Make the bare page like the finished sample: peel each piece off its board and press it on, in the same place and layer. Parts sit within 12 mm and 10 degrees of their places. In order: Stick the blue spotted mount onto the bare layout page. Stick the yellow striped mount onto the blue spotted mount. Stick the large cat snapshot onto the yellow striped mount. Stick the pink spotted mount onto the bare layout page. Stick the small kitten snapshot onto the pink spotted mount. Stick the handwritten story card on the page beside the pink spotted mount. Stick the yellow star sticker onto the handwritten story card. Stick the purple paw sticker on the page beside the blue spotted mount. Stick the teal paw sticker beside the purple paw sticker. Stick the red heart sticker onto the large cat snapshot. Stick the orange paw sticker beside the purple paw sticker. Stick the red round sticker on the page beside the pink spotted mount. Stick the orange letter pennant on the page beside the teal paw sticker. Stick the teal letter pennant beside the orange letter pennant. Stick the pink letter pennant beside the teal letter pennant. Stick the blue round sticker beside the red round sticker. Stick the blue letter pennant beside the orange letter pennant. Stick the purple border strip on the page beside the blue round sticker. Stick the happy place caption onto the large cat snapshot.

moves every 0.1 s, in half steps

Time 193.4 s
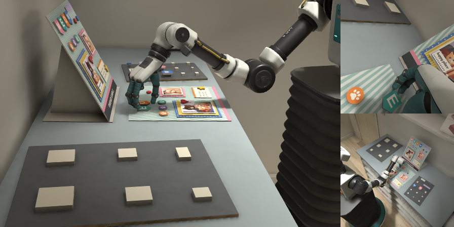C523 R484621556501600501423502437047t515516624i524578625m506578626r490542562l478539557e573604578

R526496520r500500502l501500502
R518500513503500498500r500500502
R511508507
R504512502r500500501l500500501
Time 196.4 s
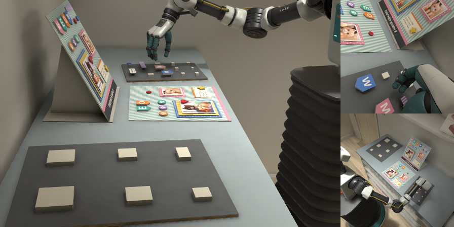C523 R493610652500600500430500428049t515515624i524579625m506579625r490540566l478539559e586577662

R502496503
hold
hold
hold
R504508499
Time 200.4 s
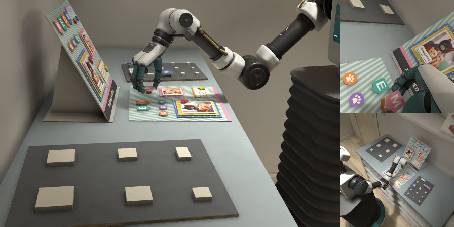C523 R485613563501600500423500436035t516522624i524572625m506573625r490542556l478542551e570603584

R494496403
R496496414501502502500
R496496437500502503500
R498496456
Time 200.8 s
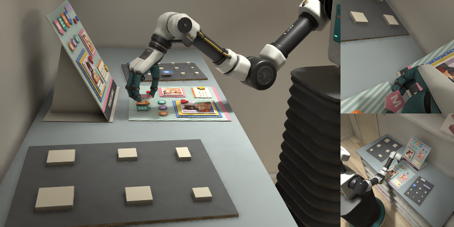C523 R484612545500600500422500437035t516522624i524572625m506573625r490542556l478542551e571599570

R501498479500502500500
hold
R502496499
Rt499508498r500501500
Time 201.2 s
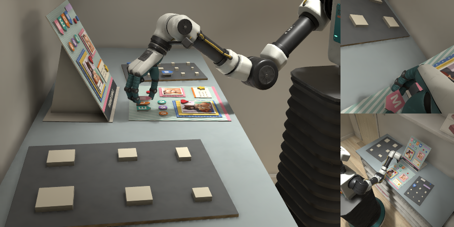C523 R483613543500600500422500438035t516522624i524572625m506573625r490542556l478542551e571598567

hold
hold
hold
R500498500
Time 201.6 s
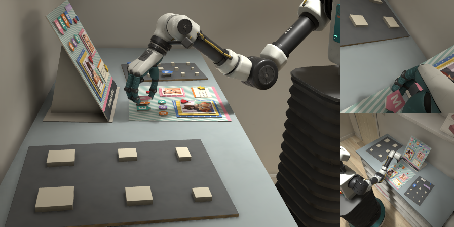C523 R483613543500600500422500438035t515522624i524572625m506573625r490543556l478542551e571598568

hold
hold
hold
R504508499
R504520499
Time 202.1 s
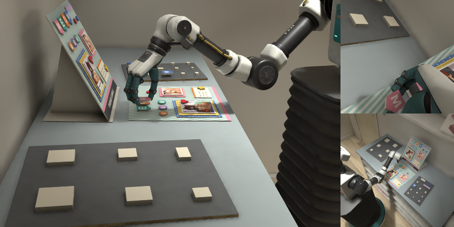C523 R483614543500600500422500438035t515522624i524572625m506573625r490543556l478542551e572598568

R504534499
R504542499
R504540499
R502526499t501506500m500496499
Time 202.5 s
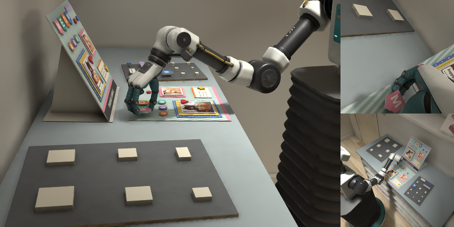C523 R484622543500600500422500438035t515522624i524572625m506573625r490543556l478542551e574601569

R502512499t500502500i500499500m500498500
Rt500499500i500501500m500501500
Rt500497500i500504500m500503500
Ri500503500
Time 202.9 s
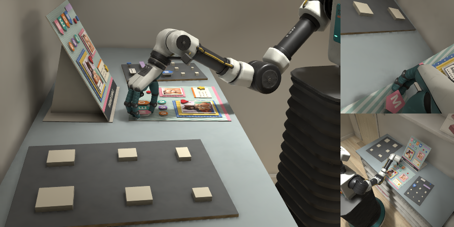C523 R483624543500600500422500438039t515520624i524574625m506574626r490543556l478542551e575602569

hold
Rt500497500i500503500m500503500r500499502l500498503
R506488501m500502500r500498506l500499503
R508480504i500502500r500499505l501498505
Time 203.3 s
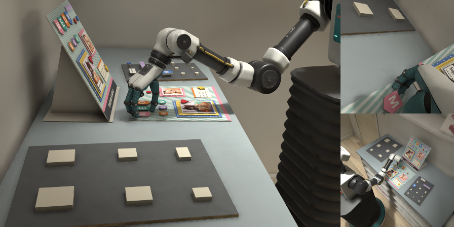C523 R484623543500600500422500438046t515517624i524578625m506578626r490541560l478541553e575602569

R517482512503500498500r500499503l501499503
R528488519505500493500t500499500r500500502l500500503
R528494519505498493500r500500502l500500503
R520500515r500500502l500500502
